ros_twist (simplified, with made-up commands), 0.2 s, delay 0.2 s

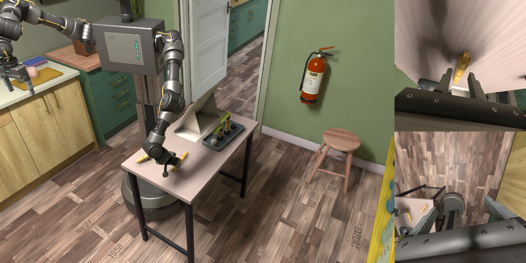R 577 -307 517, 0 0 -100, 0 -100 0, 110. L 379 353 40, -61 9 -79, -15 -99 0, 37. Base. Camera 1463 804 1134, -77 -23 -60, -28 96 -1

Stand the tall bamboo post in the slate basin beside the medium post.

right_twist: {linear: {x: 0.000, y: 0.000, z: 0.000}, angular: {x: 0.00, y: 0.00, z: 0.00}}
right_gripper: {position: 0.110}
left_twist: {linear: {x: 0.002, y: -0.003, z: -0.006}, angular: {x: 0.00, y: 0.00, z: 0.00}}
left_gripper: {position: 0.037}
cmd_vel: {linear: {x: 0.000, y: 0.000}, angular: {z: 0.00}}
